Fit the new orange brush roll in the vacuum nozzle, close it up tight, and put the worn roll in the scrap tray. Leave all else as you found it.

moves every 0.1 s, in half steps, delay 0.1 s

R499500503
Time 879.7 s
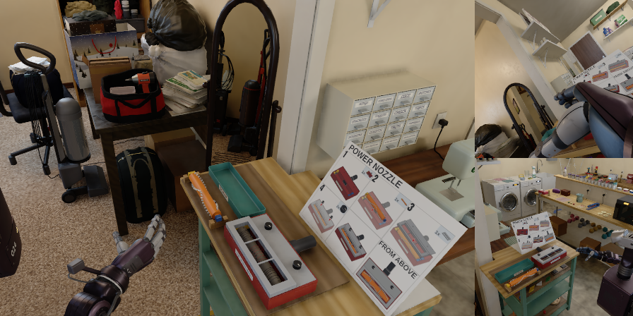C534 R451650402480507598593470521081t513490603i518589604m503590605r489590602l476588586e409673298

R499498503
R499492503e499490498
R499484503e499480498
R499474503e499470498
R499468503e499464498
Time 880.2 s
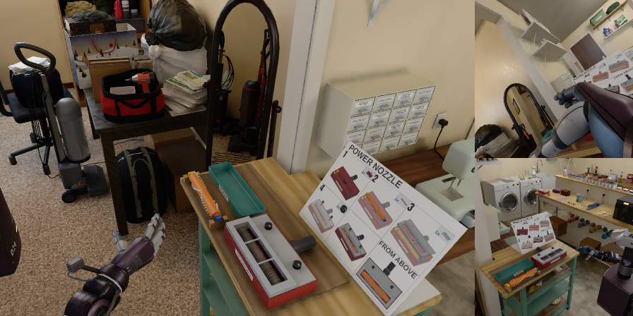C534 R451649402480507598593470521081t513490603i518589604m503590605r489590602l476588586e409672298

R499458503e499458498
R499452503e502452499
R499444503e504452499
R499450503e502456499
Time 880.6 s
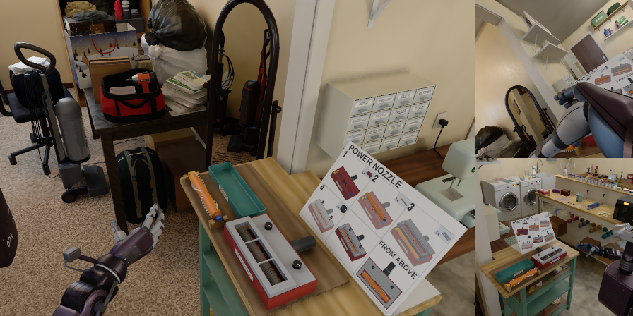C534 R451641402480506598593470521081t513490603i518589604m503590605r489590602l476588586e409665298

R501456502e500456500
R499458503e497454499
R499454503e499452498
R499454503e499452498
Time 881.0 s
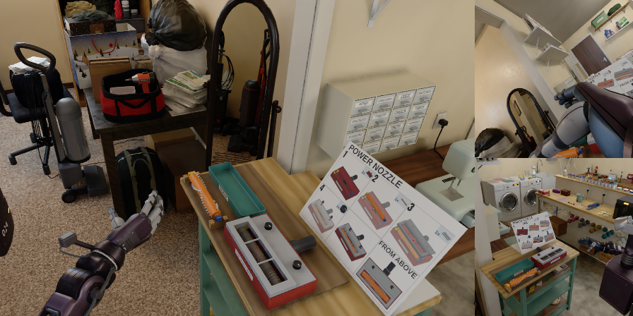C534 R451631402480507598593470521081t513490603i518589604m503590605r489590602l476588586e409656298

R500454504e500452500
R500454504e499450498
R499452503e499450498
R499454503e499452498
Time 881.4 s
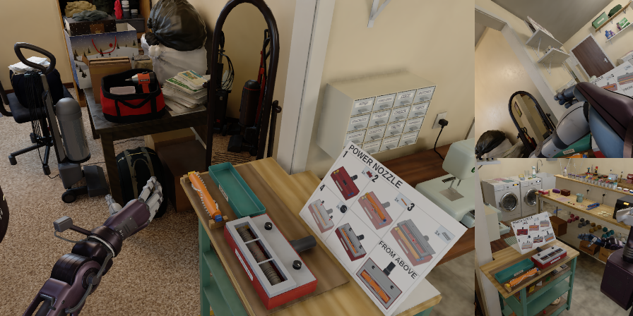C534 R451622402480507598593470521081t513490603i518589604m503590605r489590602l476588586e409647298

R499456503e499452498
R499454503e499452498
R499454503e499452498
R499456503e499454498
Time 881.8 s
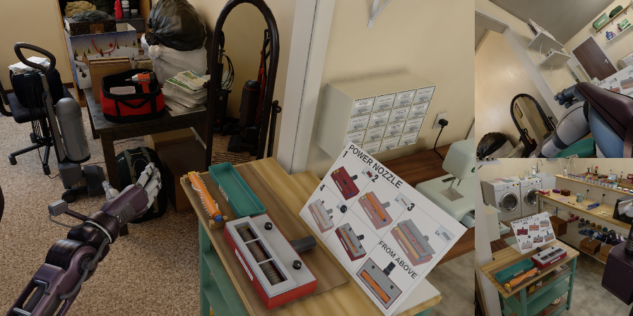C534 R451613402480507598593470521081t513490603i518589604m503590605r489590602l476588586e409638298

R499458503e499454498
R499458503e499456498
R500460504e499456498
R500456504e499454498
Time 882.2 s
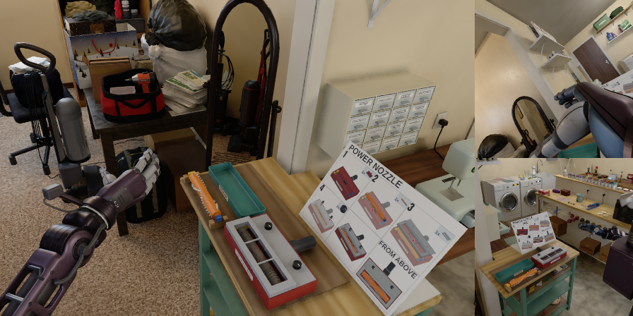C534 R451605402480507598593470521081t513490603i518589604m503590605r489590602l476588586e409630298

R501456502e497452499
R499454503e497450499
R499450503e499448498
R499450503e501448497
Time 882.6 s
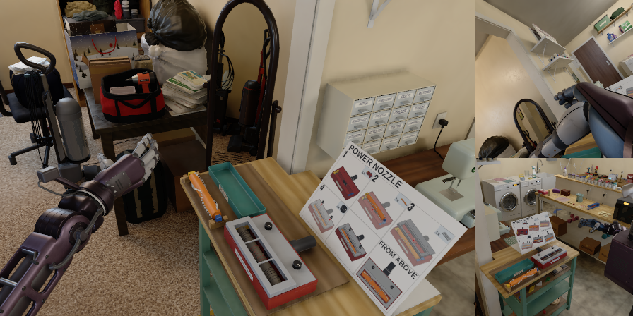C534 R451596402480507598593470521081t513490603i518589604m503590605r489590602l476588586e409621298

R499456503e499452498
R500458504e499454498
R500456504e499452498
R499454503e499450498
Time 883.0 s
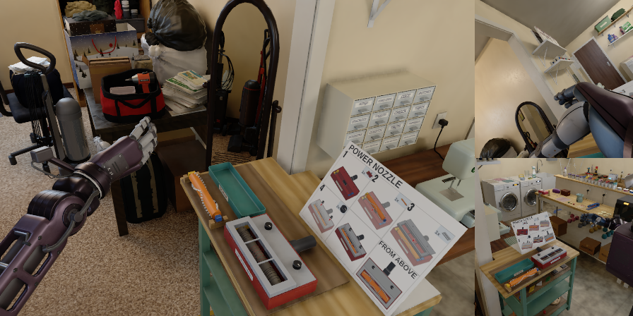C534 R451587402480507598593470521081t513490603i518589604m503590605r489590602l476588586e409612298

R499454503e499452498
R499454503e499452498
R499454503e499452498
R499456503e499452498
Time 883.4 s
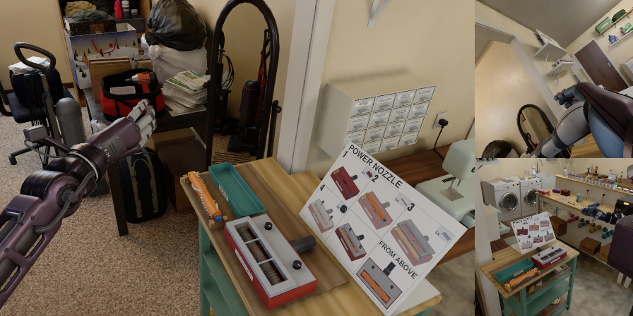C534 R451578402480507598593470521081t513490603i518589604m503590605r489590602l476588586e409603298

R500462504e497454499
R500470504e495456498
R499480503e495466498
R499488503e499480496
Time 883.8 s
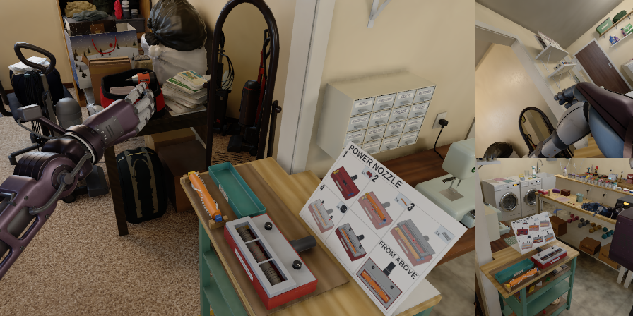C534 R451570402480506598593470521081t513490603i518589604m503590605r489590602l476588586e409594298

hold
hold
hold
hold
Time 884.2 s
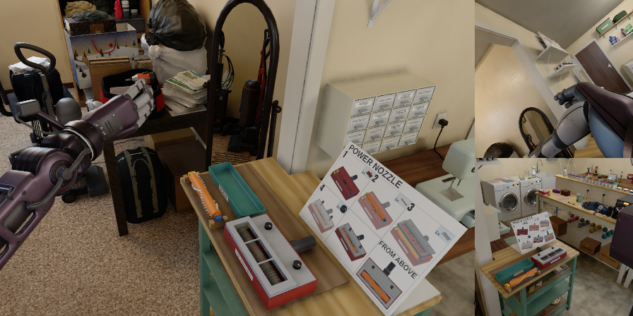C534 R451569402480507598593470521081t513490603i518589604m503590605r489590602l476588586e409592298

B501499502
B505497509
B512493520
B520488532
B527484543
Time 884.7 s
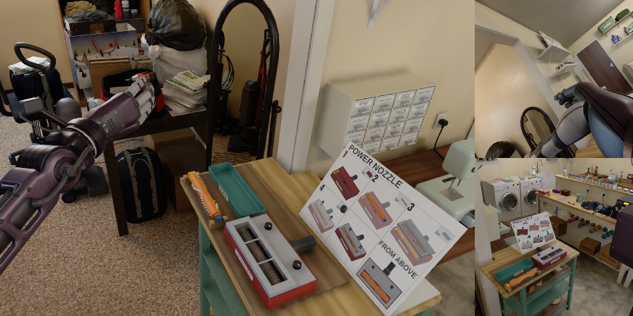C534 R452568404478507597592469523081t513490603i518589604m503590605r489590602l476588586e413592299

B533481553
B538479562
B543477570
B547475576
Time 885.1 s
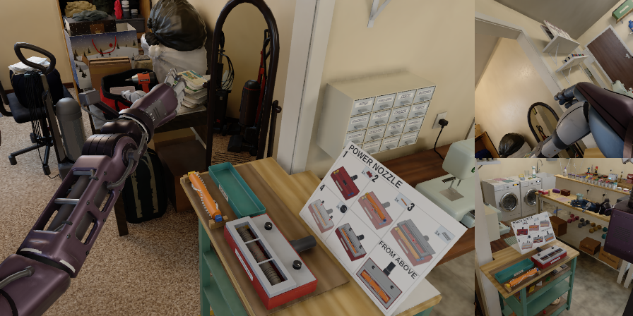C534 R465569416464506593588470536081t513490603i518589604m503590605r489590602l476588586e441592307

B551473580
B552472583
B553472584
B552473583
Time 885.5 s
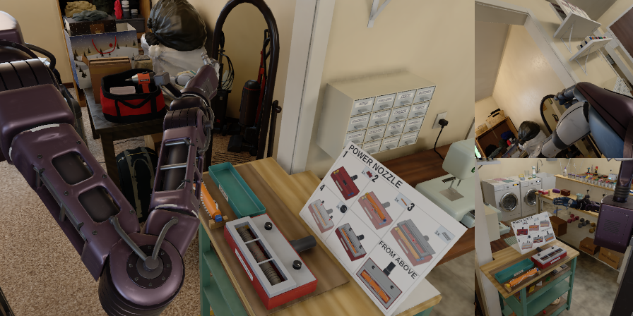C534 R480569438444506583578470555081t513490603i518589604m503590605r489590602l476588586e480592327

B550474580
B547475576
B544477570
B540478564
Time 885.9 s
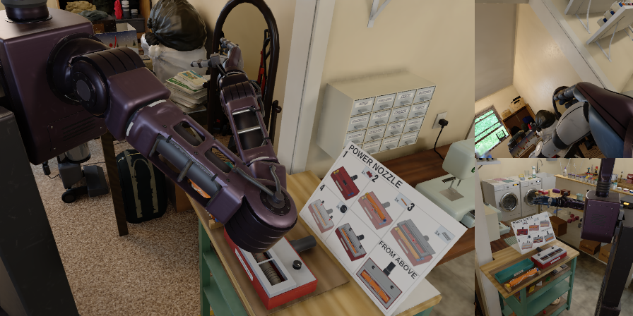C534 R489569465427507568563470571081t513490603i518589604m503590605r489590602l476588586e515593356

B534481555
B528484546
B522488536
B514492524
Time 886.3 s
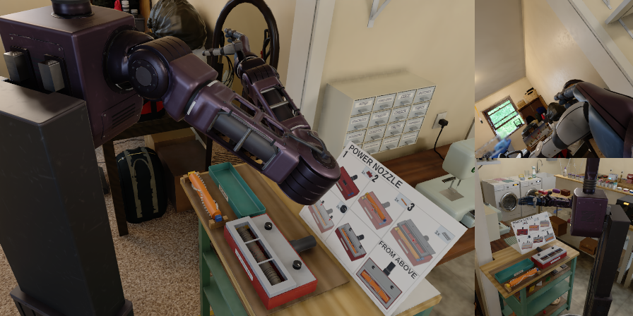C534 R493569485417506555551470581081t513490603i518589604m503590605r489590602l476588586e535593382

B507495512
hold
hold
hold
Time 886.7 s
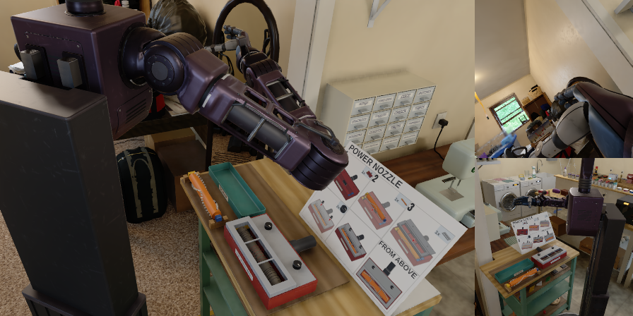C534 R492569491414507551547470583081t513490603i518589604m503590605r489590602l476588586e540593389

hold
hold
hold
Rr500497501
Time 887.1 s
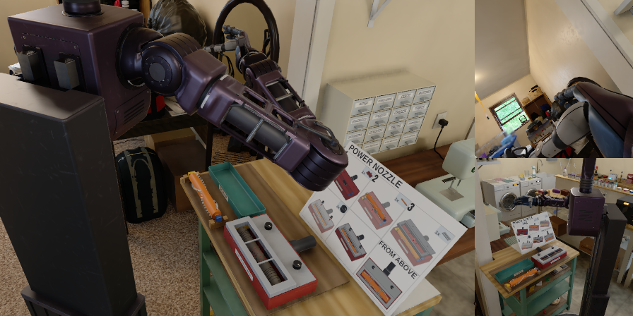C534 R492569490414507551547470583081t513490603i518589604m503590605r489590602l476588586e540592389

Ri501500500m501500500r500480500l501490505
Ri502500500r501451484l504464503
Rm502500500r502449462l506447484
Rr502467457l505457462
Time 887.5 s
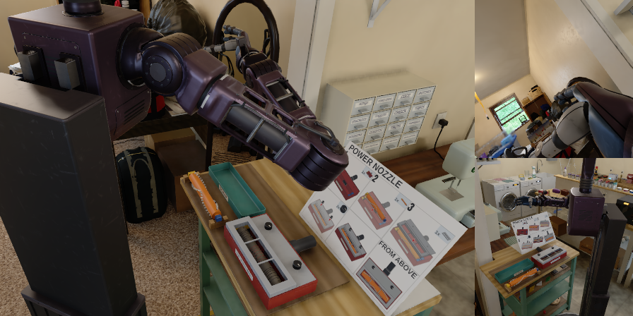C534 R492569490414507551547470583081t513490603i519589604m504590605r490566601l478575591e540592389

Rl502481463
Rl501497480
Rl500501493
Rr500500498l500501497
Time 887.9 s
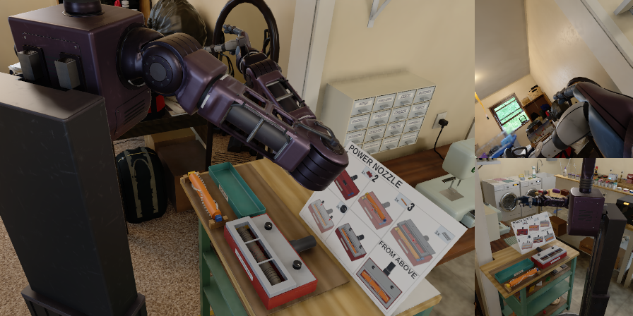C534 R492569490414507551547470583081t513489603i520589604m505590605r492533559l482532553e540592389

R499508503497502499500
R503526507492504497500r500500498
R510550513486508493500e499498492
R517574517480512487500e498498490
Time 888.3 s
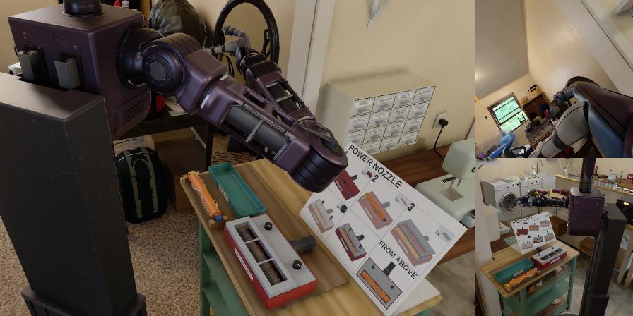C534 R493571490415508552548471583081t513489603i520589604m505590605r492533557l482533550e540593388

R526600516472518483500r500501499e494502485
R532624511466522479500e491506482
R540646504460526475500e487508479
R549664489456528470500e485508478
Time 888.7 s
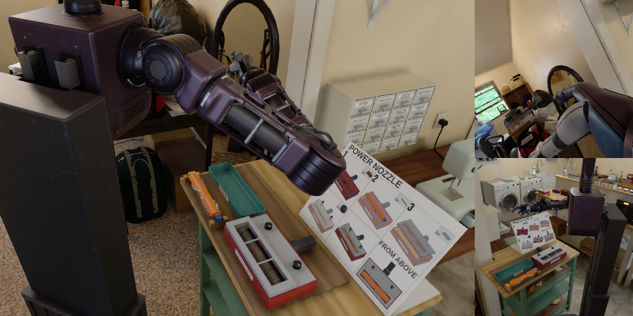C534 R498590493423526558554480582081t513489603i520589604m505590605r492534556l482533550e539594386

R556676474452532465500e485508474
R561682454450534462500e485506472
R566678433451536457500e482504471
R567672413454536454500e481504469
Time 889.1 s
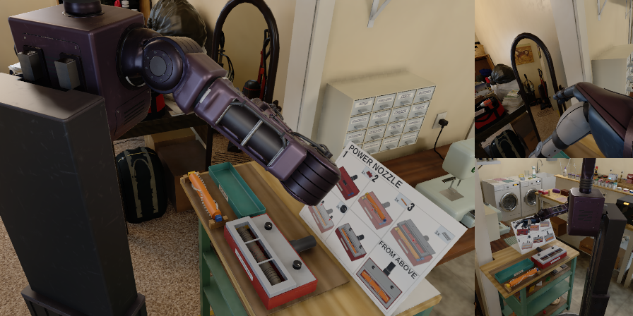C534 R510625489445559559567491573081t513489603i520589604m505590605r492534556l482533550e535596381

R566656394456534449500e480504467
R560634384462528446500e480502467
R550608377470522445500e478498466
R538584378478516444500e478498466
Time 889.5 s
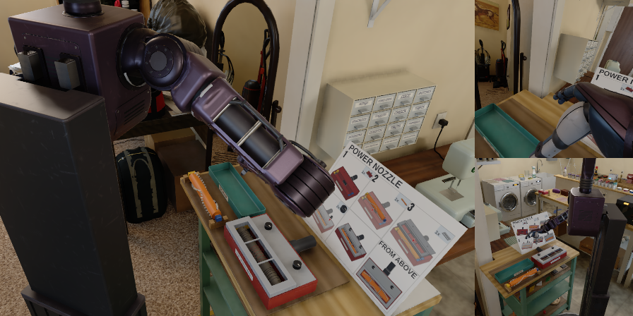C534 R524657469481587546579486560081t513489603i520589604m505590605r492534556l482533550e531596375

R523558383483510446500e479496468
R512538394491504450500e479496469
R499522406495498455500e480494471
R487510419500492461500e483494472
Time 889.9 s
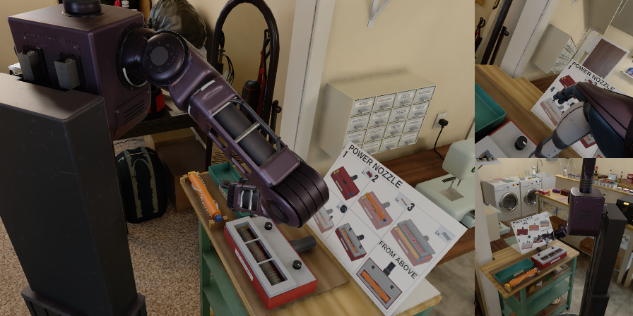C534 R531670445517592536574464557081t513489603i520589604m505590605r492534556l482533550e527596368

R477500432505488468500e484492476
R474494444508486476500e486492480
R473492455507488480500e489494483
R476492466505490485500
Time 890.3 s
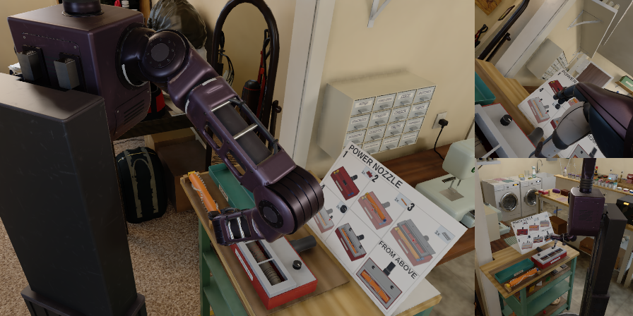C534 R529670430534585540560447560081t513489603i520589604m505590605r492534556l482533550e524594363

R480494478505492491500
R487496490502494495500
hold
hold
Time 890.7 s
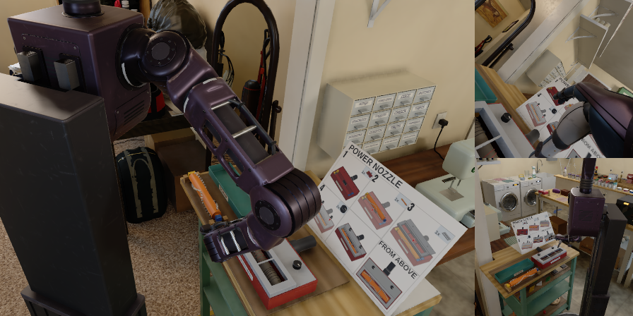C534 R525669425538581545552441562081t513489603i520589604m505590605r492534556l482533550e523593361

R499500503
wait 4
R498500505
hold
hold
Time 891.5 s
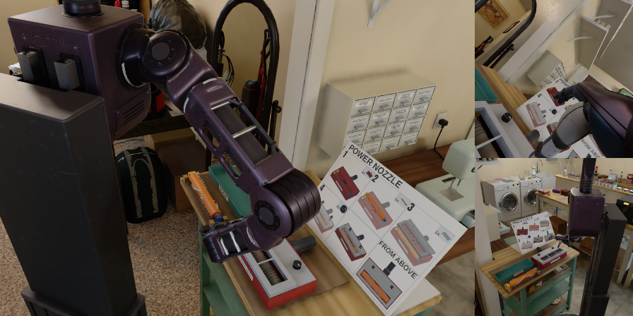C534 R525669425538581545552441562081t513489603i520589604m505590605r492534556l482533550e523593361

hold
R519508499492520507500t500506501i500492501m500493500e487502490
R538518493485540517500t500512501i500485501m500488500e480506488
R552526490481556523500t500513501i500486501m500488500e485510495
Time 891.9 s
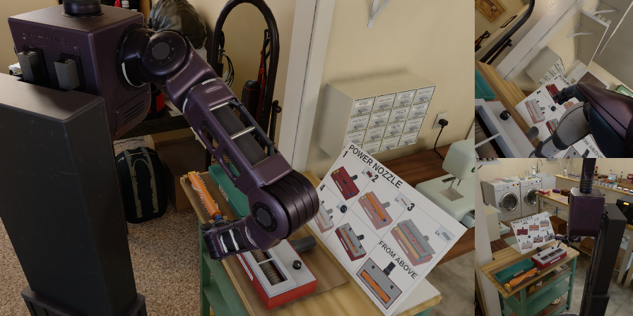C534 R527670425539583539559445559080t513493604i520584605m505586605r492534556l482533550e522594361

R556530489481560527500t500512500i500489500m500488500e486518501
R560532489482564531500t500510500i500496500m500490500e484522502
R561532487486564531500t500506500i500496500m500495500
R559530487489560532500t500502500i500501500m500499500
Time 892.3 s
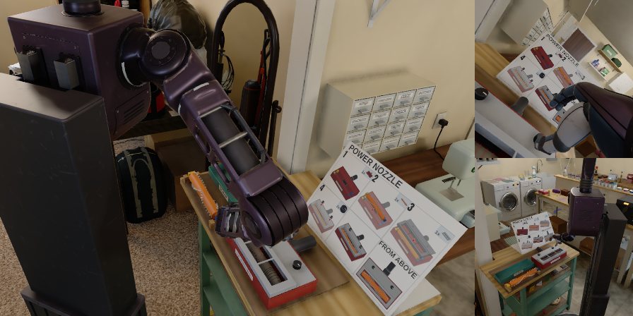C534 R539677421532594514587465534051t513507605i520571606m505571605r492534556l482533550e518597360

R558532488492558533500t500513499i500493500m500495499r500500499l500500499
R548534490494548533500t500501500i500500499m500499500r500499500
R531536492497532531500t501515498i500492499m500492499r500500499
R518534497498516529500t500495500i500501500m500501500r500500501l501500500
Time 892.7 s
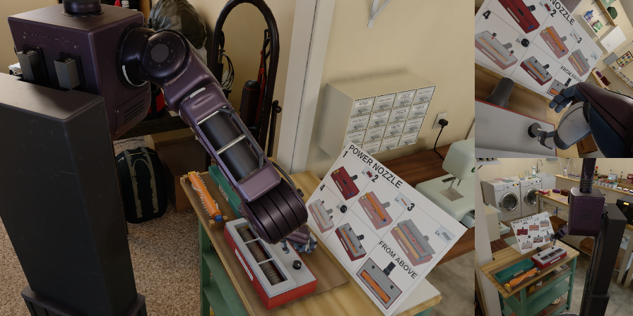C534 R549684418513599501599487502041t513514604i520568605m505568605r492534555l482533550e519601364

R508530499500506522500m500501500
R501520502499502513500
hold
hold
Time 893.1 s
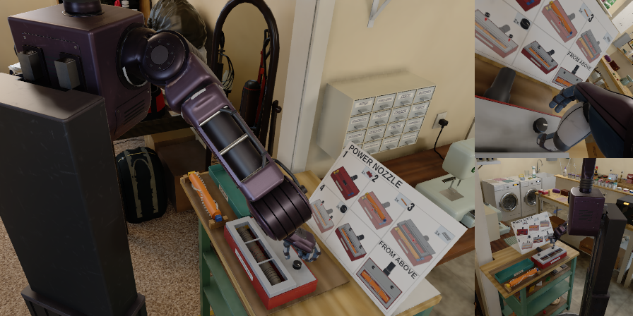C534 R550689418500600500600500497045t513511604i520568605m505568605r492534556l482533550e521601367

hold
R500510500t500513500i500488500m500488500
R500522500e497512508
R498528501t500512500i500487500m500488500e494518511
R499526503t500503500m500495500
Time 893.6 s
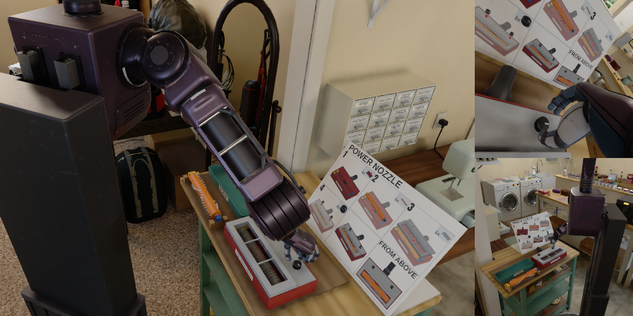C534 R550691418500600500600500497029t513519605i520560606m505560605r492534556l482533550e521602368

R499520503t500503500m500496500
R498512501t500503499i500497499m500498499r500500499
R498506501t501508498i499495499m500497499r500500498l500500499
R498502501500498500500t501510497i499494498m500495498
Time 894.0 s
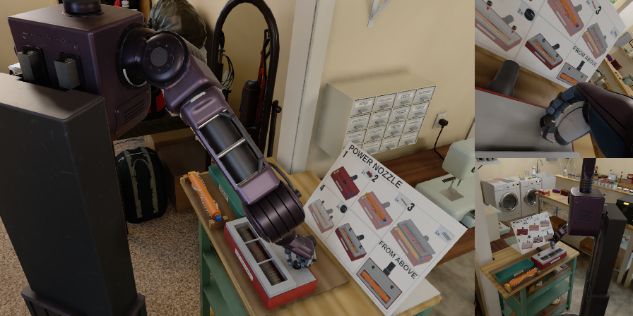C534 R550695418500600500600500497019t513522605i520554606m505555605r492534556l482533550e520605369

R498502501500496500500t501511497i499493498r500500498l500500498
R498502501500490500500t501511497m499494498r500500498
R498500501500476500500t501512497i499493498
R498500501500458500500t501514496i499492498m500494498r500501498l500500499
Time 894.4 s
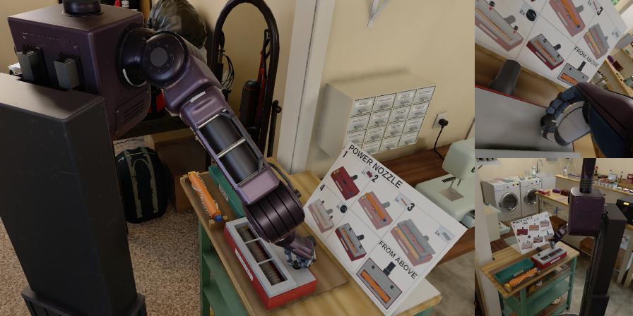C534 R550695418500600500600500500018t513523604i520553605m505554605r492534553l482533548e520605369

R499500503500428500500
R501500504500400500500t500516495i499491497m500493498l500500499e536450492
R500500504500382500500t501517495r500500499
R500500504500378500500t501519494i498491497r500500499l500501499
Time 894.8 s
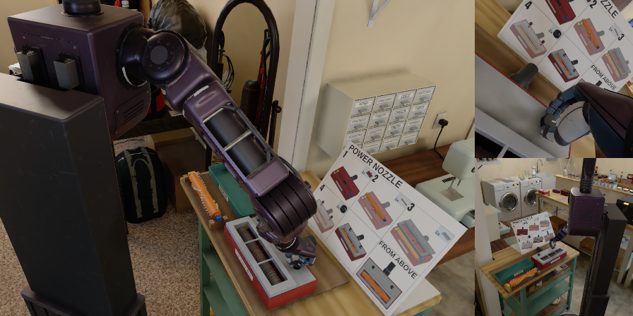C534 R550695418500600500590499544017t513523604i520552605m505553605r492534552l482533547e524598367

R498500505500376500500t501521493m500493497r500501498l500501498
R501500502498376501500t501522492i498491497m500493497
R499502498498378501500m500493497r500501498
R500502500500378500500t501523491i499490496m500491496l500500499
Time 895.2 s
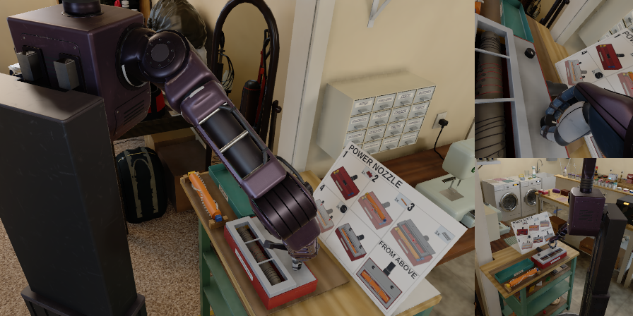C534 R550695418500600500528500596016t513523604i520552605m505553605r492535550l482534545e521598364

R500502504502378499500t501522492i498488496r500501498l500501498
R501500504500376500500i498489496
R500500504500376500500t501521493
R500500504500378500500i498490497m499491497
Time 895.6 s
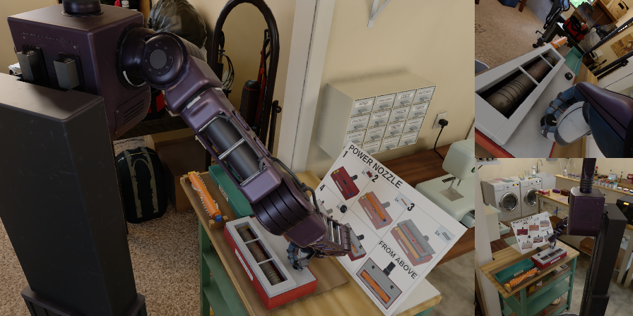C534 R550695417500600500447500585016t513524604i520552605m505553604r492536548l482535543e525605375

R500500506500378500500t501520493m499492497e542506600
R500500506500376500500i499491497e540494596
R500500506500376500500t500519494m500493498r499500499e538484586
R498500507500376500500t500518495e533478573
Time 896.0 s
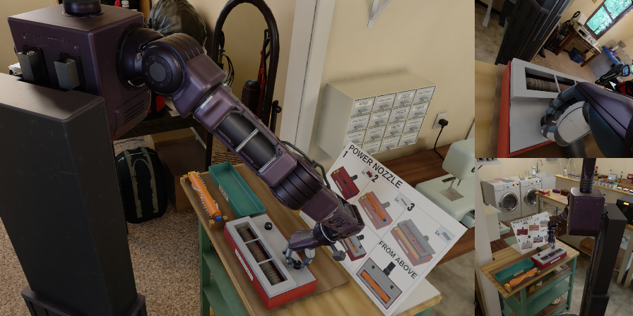C534 R550695417500600500402500519016t513524604i520552605m505553604r492536548l482535543e533605393

R498500507500378500500e529474562
R498500507500376500500t499516495i498492498m500494498e525470552
R498500505500378500500t499515496i498493498
R498500505500378500500t499512496m500495498
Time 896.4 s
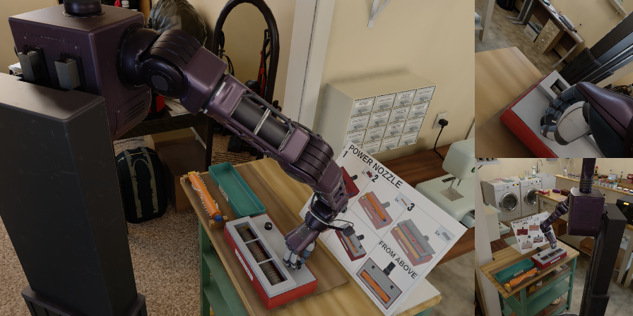C534 R550695417500600500420500440016t513524604i520552605m505553605r491536547l481535543e539600404

R498502505502376499500t499511497i499493498m500496498
R496502506503376501500t499510497i499494498
R495500504501376502500t499512496i499493498m501495498
R495500504500380500500t500517495i499491497m500493498
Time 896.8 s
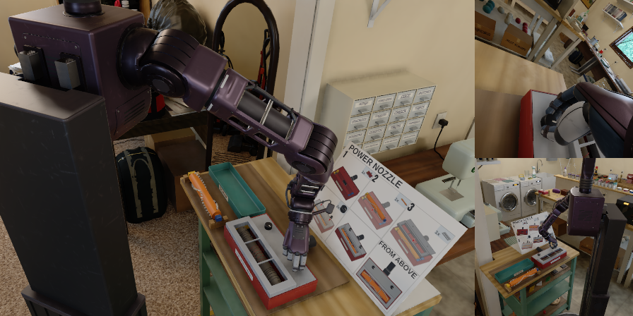C534 R550695417500600500491500400017t513523604i520553606m505554605r491536547l481535543e541597406

R495500504502392499500t500521493i499489497m500491497
R495500504503412501500t501523492i498489496m500490496
R494500502501446502500t501522492m500490496
Rt501519493i498490496m500491496
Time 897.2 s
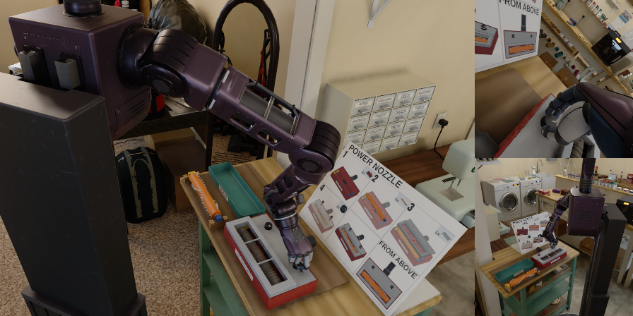C534 R550695418500600500560500420016t512524604i520552606m505554605r491536547l481535543e542594403

Rt500516495i499492497m499493497
Rt500514496
Rm500493498
R496500501502502499500t500507498i499496499m500496499
R496500501502506499500t500501500i499500500m501500500
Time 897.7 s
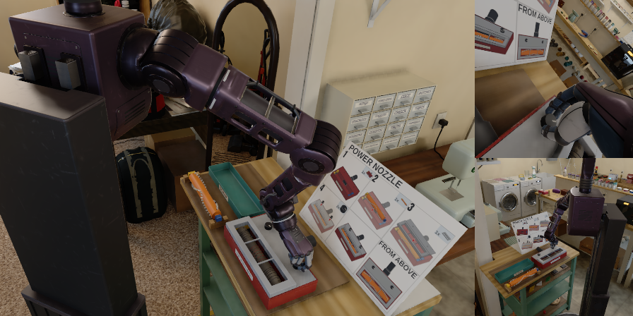C534 R550695418500600500567500426017t512524604i521552605m505554605r491536547l481535543e542594403

R496502501500520500500t500498500i500502500m500502500
R496502501500540500500t500496500i500504500m500504500
R496500501500566500500t500494500i500508500m500506500r500500501l500500501
R498498501500594500500i499508500m500506500r501497503l501498504
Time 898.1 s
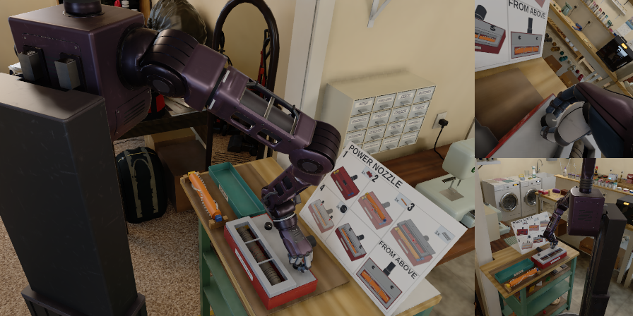C534 R550695418500600500557500418022t512522604i521555606m506557605r491536547l481535543e542595404

R501498502500612500500t500497500i499505500m500503500r500499504l500499503
R499500503500620500500i500501500r500499503l501498504
R498500501500622500500i500499500m500499500r500500505l500500503
R497498499500622500500
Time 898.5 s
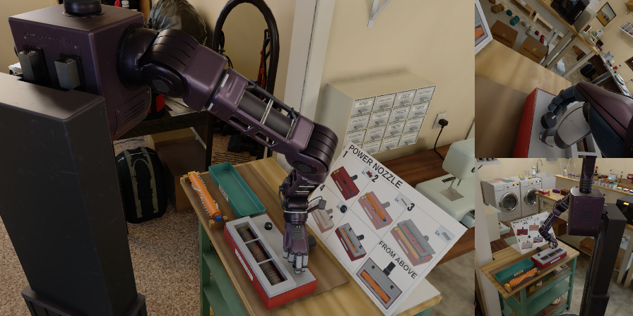C534 R550695418500600500490500400032t512517604i520562606m506562605r491534551l482534546e541597406

R497498499501620502500r500500504l500500501
R498498501501620502500l501499502
R498498501500620500500r500500501
R498498501500620500500
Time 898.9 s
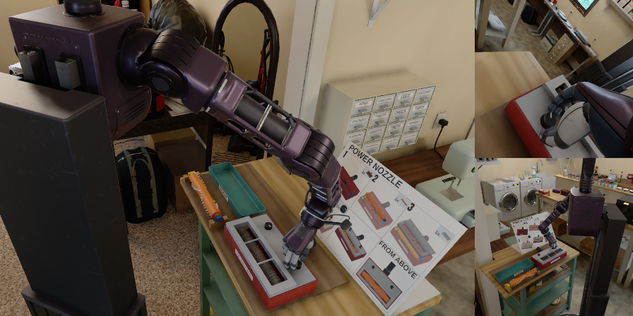C534 R550695418500600500420500440032t512517604i520561606m506561605r492534555l482533549e539600405

R497498499500620500500
R497500499502620499500
R497500499502620499500
R497498499502622499500
